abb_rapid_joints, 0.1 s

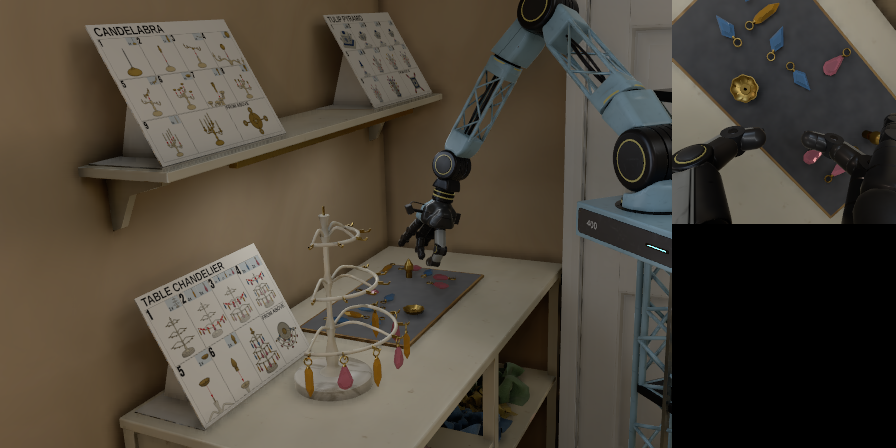R joints 91 48 26 114 -13 15 32, 347 -565 124, 30 -4 -95, -6 -100 2, 43, tips 0 -34 158, 30 125 157, 0 32 160, -30 125 157. Torso joints 652. Base. Camera 1190 1319 788, -29 -92 -26, -95 31 -5
MoveAbsJ [90.6,47.7,26.1,113.9,-13.0,14.6,32.1], vmax, fine, tool0;
g_MoveTo 42.6;
Set_thumb [0.0,-34.3,157.9];
Set_index [30.3,125.0,156.7];
Set_middle [0.0,31.5,159.9];
Set_ring [-30.3,124.6,157.1];
Set_torso [651.5];
Set_base [0.0,0.0,0.0];

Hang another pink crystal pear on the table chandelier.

MoveAbsJ [89.6,49.8,22.5,106.1,-14.4,20.7,31.3], vmax, fine, tool0;
Set_thumb [0.0,-34.2,158.0];
Set_index [30.3,125.6,156.3];
Set_middle [0.0,31.5,159.7];
Set_ring [-30.3,124.3,157.3];
Set_base [-0.1,0.0,0.0];
